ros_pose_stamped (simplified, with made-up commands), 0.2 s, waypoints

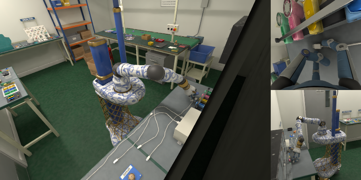R 548 375 23, 50 41 -77, -60 -47 -64, 39, tips 0 29 103, 22 14 147, -23 14 147. Base. Camera 724 -497 759, -56 54 -63, 73 68 -7
pose: {position: {x: 0.5480, y: 0.3747, z: 0.0232}, orientation: {x: -0.845, y: 0.410, z: -0.143, w: 0.311}}
gripper: {position: 0.0390}
thumb: {thumb_x: 0.0000, thumb_y: 0.0286, thumb_z: 0.1028}
index: {index_x: 0.0224, index_y: 0.0143, index_z: 0.1468}
middle: {middle_x: -0.0234, middle_y: 0.0141, middle_z: 0.1468}
base: {forward: 0.0000, left: 0.0000, turn_left: 0.000}

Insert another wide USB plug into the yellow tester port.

pose: {position: {x: 0.5482, y: 0.3744, z: 0.0222}, orientation: {x: -0.845, y: 0.410, z: -0.142, w: 0.311}}
gripper: {position: 0.0419}
index: {index_x: 0.0276, index_y: 0.0158, index_z: 0.1483}
middle: {middle_x: -0.0233, middle_y: 0.0131, middle_z: 0.1468}
